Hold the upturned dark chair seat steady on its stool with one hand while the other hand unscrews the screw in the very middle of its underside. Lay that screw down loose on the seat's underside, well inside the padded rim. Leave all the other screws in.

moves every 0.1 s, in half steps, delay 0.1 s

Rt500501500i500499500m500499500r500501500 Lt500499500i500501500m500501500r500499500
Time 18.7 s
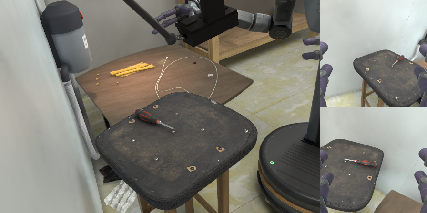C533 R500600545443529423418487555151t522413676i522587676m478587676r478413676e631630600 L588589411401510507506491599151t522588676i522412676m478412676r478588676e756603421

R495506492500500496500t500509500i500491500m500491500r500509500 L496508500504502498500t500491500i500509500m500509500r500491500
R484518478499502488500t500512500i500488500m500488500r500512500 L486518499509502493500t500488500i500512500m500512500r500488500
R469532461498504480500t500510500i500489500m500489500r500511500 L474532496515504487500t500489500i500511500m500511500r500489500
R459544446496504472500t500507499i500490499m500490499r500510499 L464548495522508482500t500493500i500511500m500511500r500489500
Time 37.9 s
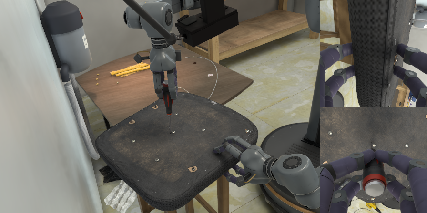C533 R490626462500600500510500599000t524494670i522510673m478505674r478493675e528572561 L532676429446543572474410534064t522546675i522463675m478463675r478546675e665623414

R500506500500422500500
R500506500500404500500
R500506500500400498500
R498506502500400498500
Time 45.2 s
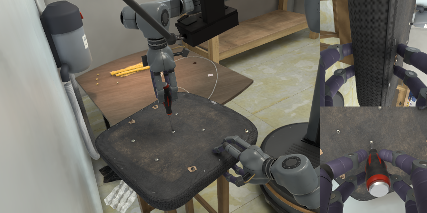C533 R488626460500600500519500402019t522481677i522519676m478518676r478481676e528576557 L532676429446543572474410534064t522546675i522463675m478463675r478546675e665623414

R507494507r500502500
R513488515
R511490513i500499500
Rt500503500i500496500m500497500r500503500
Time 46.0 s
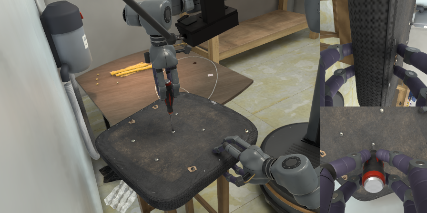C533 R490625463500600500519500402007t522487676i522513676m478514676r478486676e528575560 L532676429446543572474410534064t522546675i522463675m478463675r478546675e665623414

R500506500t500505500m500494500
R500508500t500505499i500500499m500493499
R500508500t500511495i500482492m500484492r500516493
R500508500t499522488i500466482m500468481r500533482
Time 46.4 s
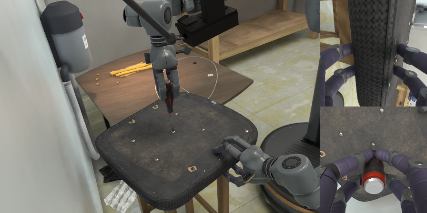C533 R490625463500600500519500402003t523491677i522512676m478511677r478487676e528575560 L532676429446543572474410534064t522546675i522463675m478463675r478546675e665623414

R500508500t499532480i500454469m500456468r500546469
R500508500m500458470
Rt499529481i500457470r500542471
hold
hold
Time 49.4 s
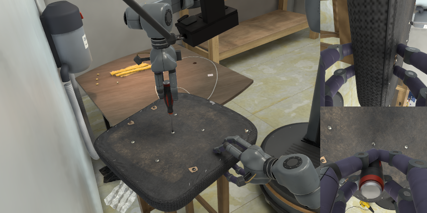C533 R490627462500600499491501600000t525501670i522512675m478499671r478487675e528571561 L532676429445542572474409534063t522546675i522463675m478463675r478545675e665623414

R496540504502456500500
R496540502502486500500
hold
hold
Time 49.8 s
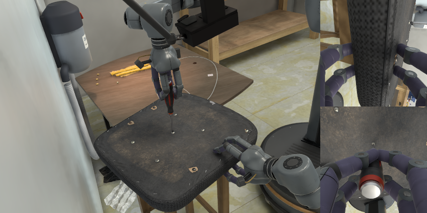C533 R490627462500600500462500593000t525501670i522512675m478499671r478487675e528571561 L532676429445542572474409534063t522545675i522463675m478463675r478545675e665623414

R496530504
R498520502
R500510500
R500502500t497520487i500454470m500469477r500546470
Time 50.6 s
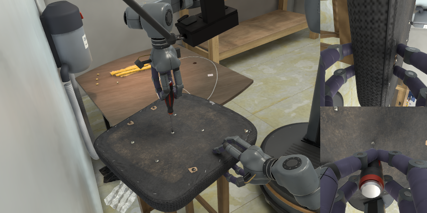C533 R491626462500600501462499593000t525498671i522511675m478501671r478487676e527570561 L532676429446542573474409533063t522545675i522463675m478463675r478545675e665623414

Rt497482506i500507501m500518505r500496500
Rt496484505i500504501m500512503r500499499
Rt496486505m500503501r500502498
R500502500t495487504m500499500r500504498
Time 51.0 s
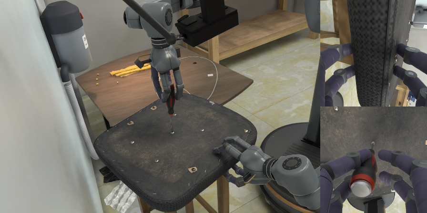C533 R490626462500600501462499593012t525486674i522517676m478520676r478478677e527570560 L532676429446542573474409533063t522545675i522463675m478463675r478545675e665623414

Rt496487505m500497500r500506498
Rt497497501i500495498m500495498r500509496
Rt498504499i500489496m500490496r500515494
Rt498508497i500485494m500486494r500520492
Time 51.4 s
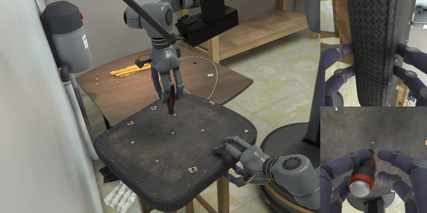C533 R490626462500600501462499593010t524486674i522515675m478516675r478478677e527570561 L532676429446542573474409533063t522546675i522463675m478463675r478545675e665623414

R498498500i500490496m500490496r500517494
R492488497t497500501i500496499m500497499r500511496
R488482495t497498502i500498500m500504502r500507498
R492488495t497496502i500500501m500506503r500504498
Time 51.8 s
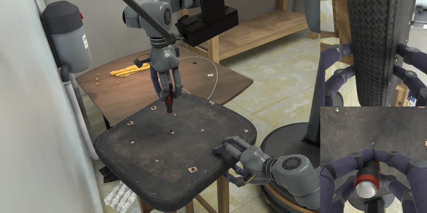C533 R489625462500600500462500593000t525492672i522509673m478506672r478484676e527570560 L532676429446542573474409533063t522546675i522463675m478463675r478545675e665623414

R498498498t497499501i500495499m500502502r500508497
R500502500t497509496i500482491m500485493r500523489
R500504500t497520489i500468480m500468481r500539478
R500504500t497524486i500461473m500467478r500543472
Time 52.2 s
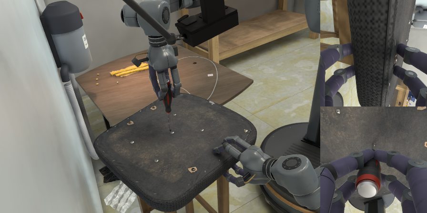C533 R489624461500600500462500593000t525493672i522509674m478503671r478487675e527570559 L532676429446542573474409533063t522546675i522463675m478463675r478545675e665623414

R500504500r500541473
R500504500t497524486i500460473m500472481r500544471
R500504500
R502504500
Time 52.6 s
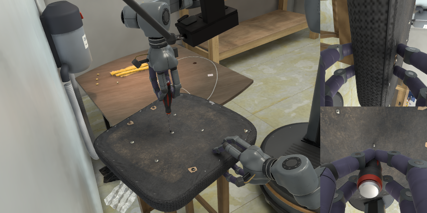C533 R489625461500600500462500593000t525495672i522509673m478499669r478488675e527570559 L532676429446542573474409533063t522546675i522463675m478463675r478545675e665623414

hold
R500502500
hold
hold
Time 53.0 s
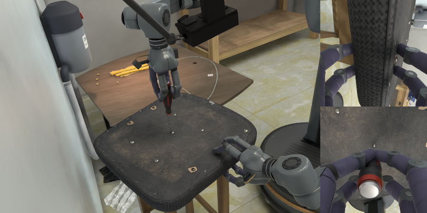C533 R489626461500600500462500593000t525495672i522509673m478499669r478488675e527570559 L532676429446542573474409533063t522546675i522463675m478463675r478545675e665623414

hold
R506496505
R509492509
R505496508
R502502504
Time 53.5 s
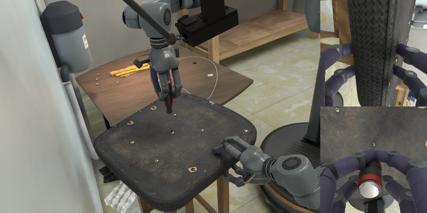C533 R490626462500600500462500593000t525495672i522509673m478499669r478488675e527570561 L531676429446542573474409533063t522546675i522463675m478463675r478545675e665623414

R500506500
R500504500
R500504500
R500504500
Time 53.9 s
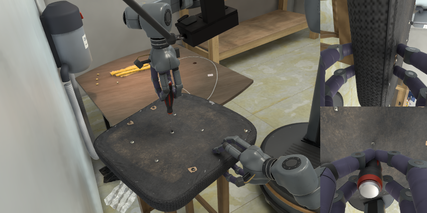C533 R490627463500600500462500593000t525495672i522509673m478499669r478488675e528570561 L531676429446542573474409533063t522546675i522463675m478463675r478545675e665623414

R500504500
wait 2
R500502500t498520488i500463477m500476484r500540475
R500500500t498508496i500480490m500492496r500523488
Rt498493502i500501500m500511505r500503498
R500500500t498488504i500509502m500518507r500495501 Lr501452484
Rt498487504i500510502m500518506r500494500
Rt497487504i500509502m500513503r500496500
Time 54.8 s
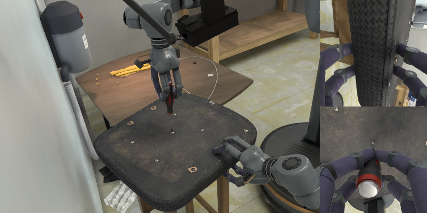C533 R490626462500600500462500593002t525491673i522511674m478507673r478485676e527570561 L532676429446542573474409533063t522546675i522463675m478463675r478545675e665623414

Rt497489504i500503501m500505501
Rt496490503m500501500
Rt496491503i500499500m500499500
Rt496492503r500503499
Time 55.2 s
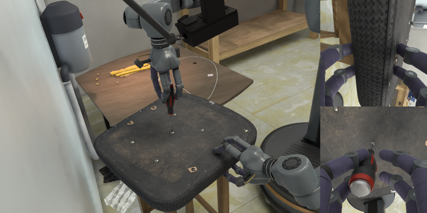C533 R490626463500600500462500593017t525483675i522519676m478519676r478478677e528570561 L532676429446542573474409533063t522546675i522463675m478463675r478545675e665623414

R500502500t496500501i500495499m500496499r500506498
R496494498500514500500t497507498i500489496m500489496r500513495e498488498
R493484493500530500500t497512495i500483493m500484493r500519492
R493482493498536500500t498508497i500490496m500490496r500512495
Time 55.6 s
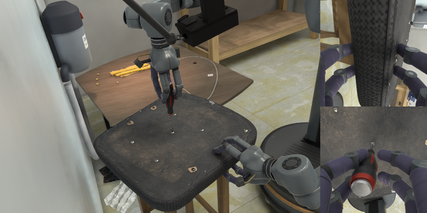C533 R489625462500600501469499595007t524485675i522511673m478511673r478486674e527569560 L532676429446542573474409533063t522546675i522463675m478463675r478545675e665623414

R496492498498536500500t499505499i500495499m500497500r500505499
R500500502500526500500t500508498i500490496m500492498r500509497
R500504500t499508497i500488495m500491497r500510496
R500504500t499509496i500486494m500489495r500512495
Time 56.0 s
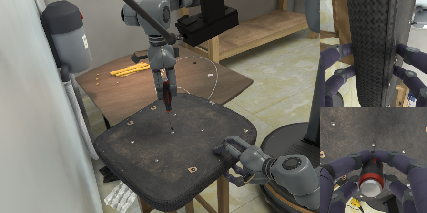C533 R489624462500600500490500600003t523488674i522510673m478508673r478490673e527569560 L532676429446542573474409533063t522546675i522463675m478463675r478545675e665623414

R500504500t499509496
R500502500
R500504500
R500504500
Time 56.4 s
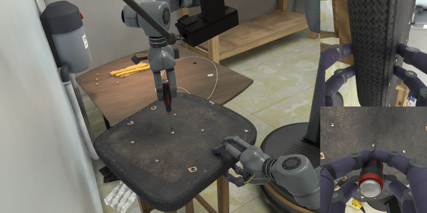C533 R489625462500600500491500600001t523488674i522509673m478507673r478490673e527569560 L532676429446542573474409533063t522546675i522463675m478463675r478545675e665623414

R500504500
R500502500
R500502500
R500502500
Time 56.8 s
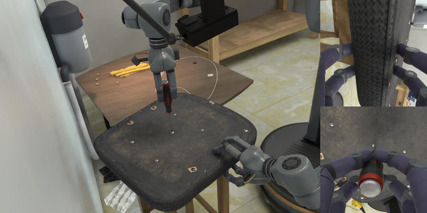C533 R489626462500600500491500600001t523488674i522509673m478507673r478490673e527569560 L531676429446542573474409533063t522546675i522463675m478463675r478545675e665623414

hold
R502500500
hold
R500500500
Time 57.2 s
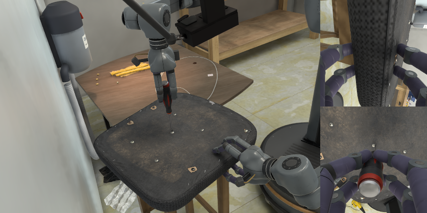C533 R489627462500600500491500600001t523488674i522509673m478507672r478490673e527569560 L531676429446542573474409533063t522546675i522463675m478463675r478545675e665623414

hold
hold
R500494500
R500490500
R501490494
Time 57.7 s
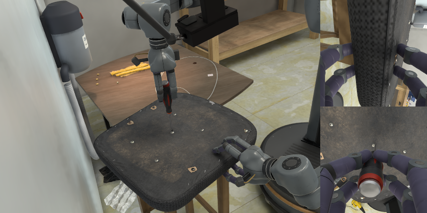C533 R489626462500600500491500600001t523488674i522509673m478507672r478490673e527569560 L531676429446542573474409533063t522546675i522463675m478463675r478545675e665623414

R499496490
R499502490
R500506496
R500508500
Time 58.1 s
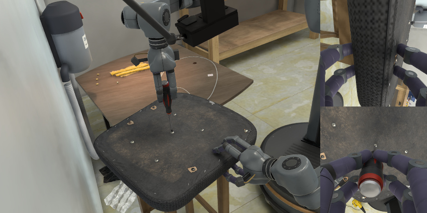C533 R489626460500600500491500600001t523488674i522509673m478507672r478490673e527569558 L531676429446542573474409533063t522546675i522463675m478463675r478545675e665623414

R500508502
hold
hold
R500502502
R500498504
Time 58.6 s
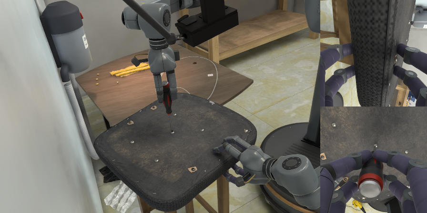C533 R489626460500600500491500600001t523489674i522509673m478507672r478490673e527569559 L532676429446542573474409533063t522546675i522463675m478463675r478545675e665623414

R500500502
R500502500
R500506500
R500506500
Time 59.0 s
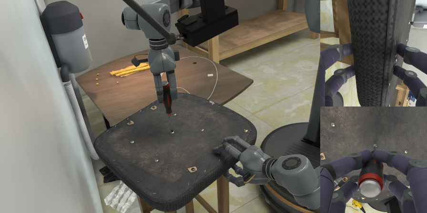C533 R489626460500600500491500600001t523489674i522509673m478507672r478490673e527569559 L532676429446542573474409533063t522546675i522463675m478463675r478545675e665623414

R500504500
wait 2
R500506502500484500500
R501508506500468500500
R501508508500462498500
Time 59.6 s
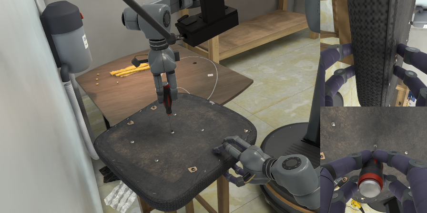C533 R489627460500600500486500599001t523489674i522509673m478507672r478490673e527570559 L532676429446542573474409533063t522546675i522463675m478463675r478545675e665623414

R501508510502456498500
R499508508502436500500
R498508504500412500500
R498508502500402500500
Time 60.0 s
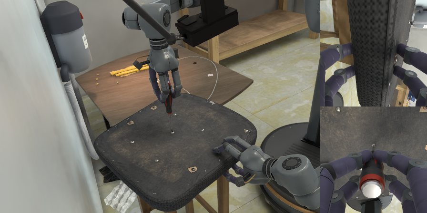C533 R489627462500600500451500587001t523489674i522509673m478507672r478490673e527569560 L532676429446542573474409533063t522546675i522463675m478463675r478545675e665623414

R498510502502400500500
R498510500502400500500
R498508500502400498500
R500510500502400498500
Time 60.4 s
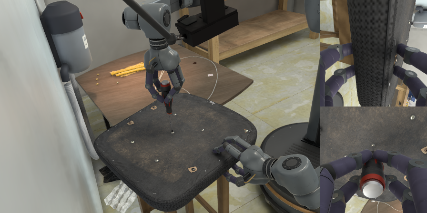C533 R489627462500600500405500531001t523489674i522509673m478507672r478490673e527569560 L532676429446542573474409533063t522546675i522463675m478463675r478545675e665623414

R500510500500400500500
R500510502500398500500
R500510502500398500500
R498510500502406500500
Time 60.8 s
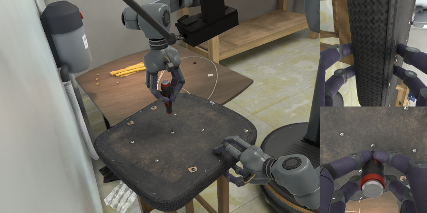C533 R489627461500600500410500457001t523489674i522509673m478507672r478490673e527569560 L532676429446542573474409533063t522546675i522463675m478463675r478545675e665623414

R498510500502442500500t500508497i499487494m499490496r499512495
Ri499487494m499490496r499512495 Li501543483m501543483r501452485
R500510502500496500500i499486494m499490495r499512495
Ri499486494m499489495r499512495
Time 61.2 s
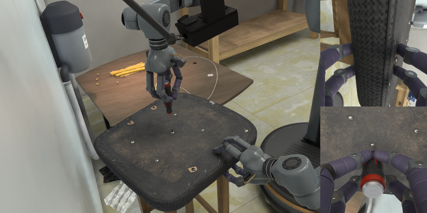C533 R489627461500600500437500423000t523490674i522509673m478507672r478490673e527568560 L532676429446542573474409533063t522546675i522463675m478463675r478545675e665623414

Ri499486494m499489495r499512495
R500508502i499486494m499489496r499512495
R500504500i499486494m499489496r499512495
R500498500502506500500i499486494m499489495r499513495
R500498500500542500500i499486494m499489495r499513495
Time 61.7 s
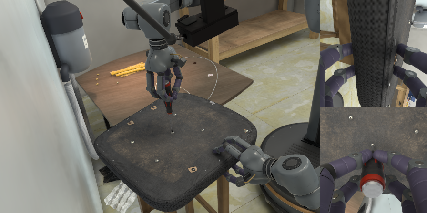C533 R489626461500600500437500423000t523489674i522509673m478507673r478490673e527568560 L532676429446542573474409533063t522546675i522463675m478463675r478545675e665623414

R500498500500580500500
R500498500500596500500
R500500500500600500500t499509497i499486494m499489495r499514494
R500500500500600500500i499486494m499489495r499514494
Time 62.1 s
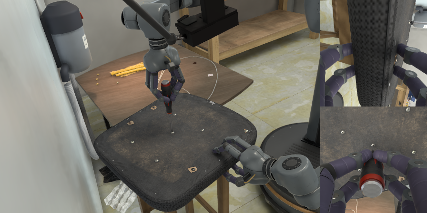C533 R489626461500600500404500471000t523489674i522508673m478507673r478490674e527569559 L532676429446542573474409533063t522546675i522463675m478463675r478545675e665623414

R500498498500598500500e500498500
R500500498500598502500i499485493m499488494r499514494
R500500500500600502500t499510496i499485493m499488494r499514494
R500500500500600500500i499485493m499488495r499514494
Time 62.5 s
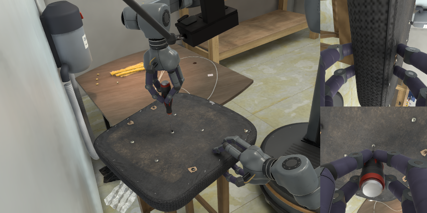C533 R489626461500600500410500544000t523489675i522509674m478507673r478490673e527569559 L532676429446542573474409533063t522546675i522463675m478463675r478545675e665623414

R500500500500600500500i499485493m499487495r499514494 Li501543483m501543483r501452485
R500500500500600500500i499485493m499487494r499514494 Li501543483m501543483r501452485
R500500500500598502500 Li501543483m501543483r501452485
R500500500500598502500i499485493m499488494r499514494 Li501543483m501543483r501452485
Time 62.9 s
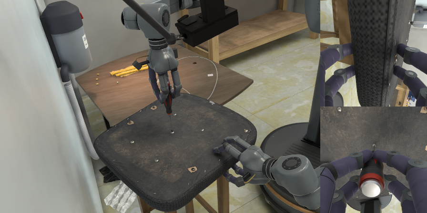C533 R489626461500600500466500594000t523490675i522509674m478507673r478490674e527570559 L532676429446542573474409533063t522546675i522463675m478463675r478545675e665623414

R500500500500600500500 Li501543483m501543483r501452485
R500500500500600500500 Li501543483m501543483r501452485
R500500500500600500500e500494502 Li501543483m501543483r501452485
R502500500500600500500 Li501543483m501543483r501452485
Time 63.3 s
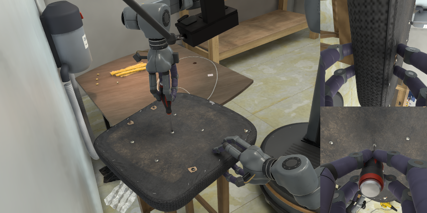C533 R489626461500600500540500592000t523490675i522509674m478507673r478490674e527571559 L532676429446542573474409533063t522546675i522463675m478463675r478545675e665623414

R500500500500600500500 Li501543483m501543483r501452485
R500500500500600500500 Li501543483m501543483r501452485
R500500500500600500500i499485493m499487494r499514494 Li501543483m501543483r501452485
R502500500500598500500i499485493m499487494r499514494 Li501543483m501543483r501452485
